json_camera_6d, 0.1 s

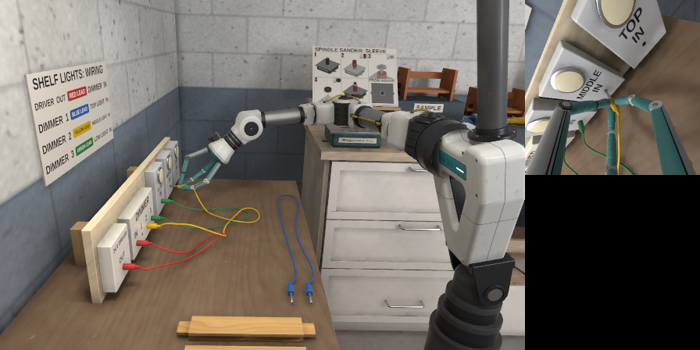R -261 32 1255, -75 66 6, 62 67 41, 11, tips 0 -10 198, 12 4 199, -12 5 199. Base. Camera 529, 3 -94 -35
{"arm": {"position": [-0.261, 0.032, 1.255], "rotation": [-0.225, -0.343, 0.912, 0.619, 0.672, 0.406], "gripper": 0.011, "thumb": [0.000, -0.010, 0.198], "index": [0.012, 0.004, 0.199], "middle": [-0.012, 0.005, 0.199]}, "base": [0.000, 0.000, 0.000]}

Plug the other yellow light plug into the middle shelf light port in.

{"arm": {"position": [-0.271, 0.031, 1.255], "rotation": [-0.225, -0.344, 0.912, 0.619, 0.672, 0.406], "gripper": 0.000, "thumb": [0.000, -0.010, 0.198], "index": [0.006, 0.003, 0.197], "middle": [-0.007, 0.004, 0.197]}, "base": [0.000, 0.000, 0.000]}
